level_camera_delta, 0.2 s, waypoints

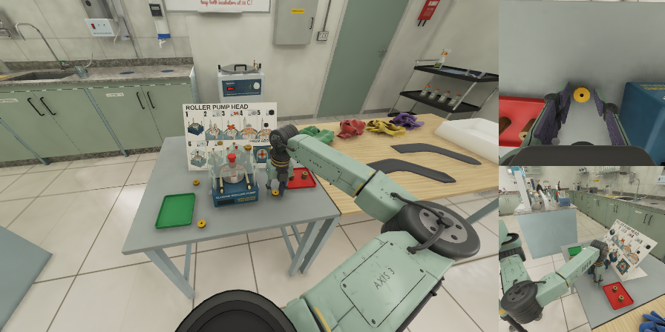R 105 509 445, 0 100 0, -98 0 -19, 41. Base. Camera 1311, 0 65 76, 100 0 0

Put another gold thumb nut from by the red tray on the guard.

R500500500500500500478 B500500500
